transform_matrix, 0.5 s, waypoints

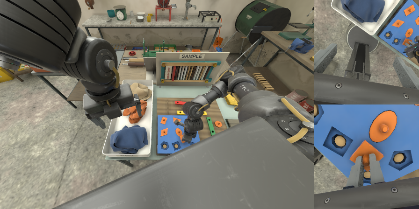R 262 -287 88, 0 0 -100, 72 -69 0, 13. L 317 19 480, 0 0 -100, 0 -100 0, 110. Camera 118 -28 789, 54 -22 -81, -38 -93 0
right matrix: 0.693 0.721 0.000 0.262 0.721 -0.693 -0.003 -0.287 -0.002 0.002 -1.000 0.088; gripper: 0.013
left matrix: 1.000 0.001 0.000 0.317 0.001 -1.000 0.002 0.019 0.000 -0.002 -1.000 0.480; gripper: 0.110

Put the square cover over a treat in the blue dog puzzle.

right matrix: 0.638 0.770 0.000 0.245 0.770 -0.638 -0.003 -0.223 -0.002 0.001 -1.000 0.088; gripper: 0.009
left matrix: 1.000 0.001 0.000 0.317 0.001 -1.000 0.000 0.019 0.000 0.000 -1.000 0.480
